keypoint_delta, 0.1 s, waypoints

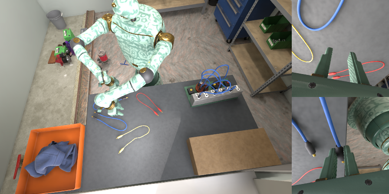R -275 975 575, 32 94 10, -31 0 95, 14. L -236 932 366, 34 94 1, -3 0 100, 31. Base. Camera 1028, -6 89 45, 100 7 0

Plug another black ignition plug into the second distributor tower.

R466465564495501522500500494 L497509564495501508505501509 B500500500
